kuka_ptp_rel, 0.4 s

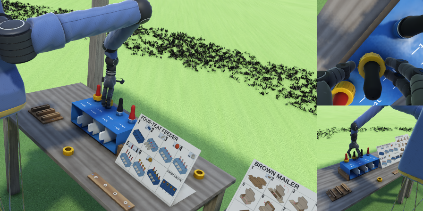R joints 104 17 -135 93 -49 11 -43, 800 -95 190, 0 0 -100, -89 -46 0, 64, tips 0 -44 177, 15 43 178, -15 43 178. Torso joints 884. Base. Camera -664 -1280 1093, 79 45 -43, 55 -83 14

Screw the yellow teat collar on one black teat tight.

PTP_REL {A1 4.02, A2 -4.29, A3 -8.32, A4 1.20, A5 8.64, A6 2.97, A7 -40.92}
GRIP(64.6)
